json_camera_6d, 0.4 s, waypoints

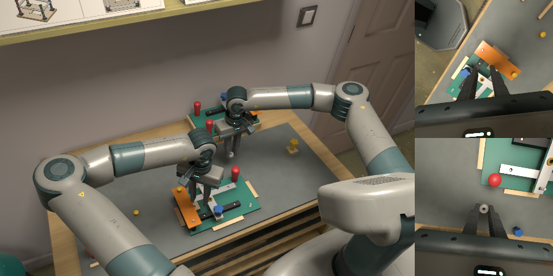R 88 56 1223, -3 69 72, -91 28 -30, 22. L -25 196 1029, -3 69 72, -94 -27 22, 31. Base. Camera 1014, 3 -69 -72
{"right": {"position": [0.088, 0.056, 1.223], "rotation": [0.407, 0.669, -0.622, -0.913, 0.278, -0.299], "gripper": 0.022}, "left": {"position": [-0.025, 0.196, 1.029], "rotation": [-0.346, 0.671, -0.656, -0.938, -0.268, 0.221], "gripper": 0.031}, "base": [0.000, 0.000, 0.000]}

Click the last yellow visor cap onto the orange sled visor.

{"right": {"position": [-0.017, 0.113, 1.123], "rotation": [0.408, 0.666, -0.625, -0.913, 0.276, -0.302], "gripper": 0.016}, "left": {"position": [-0.180, 0.226, 1.075], "rotation": [-0.164, 0.708, -0.687, -0.986, -0.139, 0.093], "gripper": 0.031}, "base": [0.000, 0.000, 0.000]}
